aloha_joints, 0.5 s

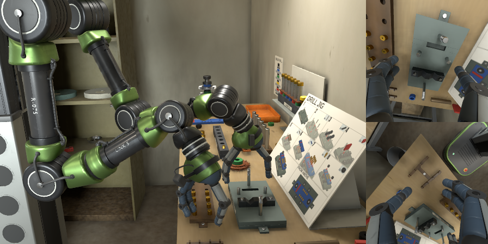R joints 7 -10 130 -21 -86 -152, 424 -301 101, 0 0 -100, -77 64 0, 62, tips 0 -40 146, 12 39 147, -12 39 147. L joints -35 23 88 -22 -78 -139, 572 -85 86, -1 -8 -100, 99 11 -2, 114, tips 0 66 146, 12 -65 147, -12 -65 147. Torso joints 666. Base. Camera 372 -987 531, 2 96 -29, 100 -3 -4
[-0.609, 0.398, 1.529, -0.386, -1.357, -2.424, 0.90, 0.000, 0.066, 0.146, 0.012, -0.065, 0.147, -0.012, -0.065, 0.147, 0.115, -0.168, 2.276, -0.362, -1.497, -2.646, 0.49, 0.000, -0.040, 0.146, 0.012, 0.039, 0.147, -0.012, 0.039, 0.147, 0.666, 0.000, 0.000, 0.000]

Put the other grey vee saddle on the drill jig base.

[-0.431, 0.186, 1.870, -0.465, -1.535, -2.380, 0.90, 0.000, 0.066, 0.146, 0.012, -0.065, 0.147, -0.012, -0.065, 0.147, 0.115, -0.167, 2.276, -0.363, -1.496, -2.646, 0.49, 0.000, -0.040, 0.146, 0.012, 0.039, 0.147, -0.012, 0.040, 0.147, 0.666, 0.000, 0.000, 0.000]
